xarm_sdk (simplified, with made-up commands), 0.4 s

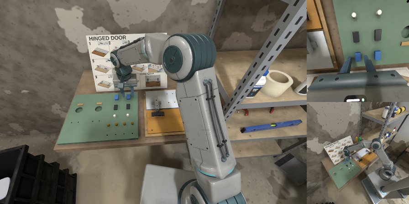R 488 377 31, 0 0 -100, -23 97 0, 38. Base. Camera -1 162 587, 63 10 -77, 16 -99 0
arm.set_servo_cartesian([488.1, 377.5, 31.0, 179.7, 0.0, -166.6])
arm.set_gripper_position(296)
base.move(0.0, 0.0, 0.0)

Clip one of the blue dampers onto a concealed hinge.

arm.set_servo_cartesian([487.2, 378.0, 15.1, 179.7, 0.0, -166.6])
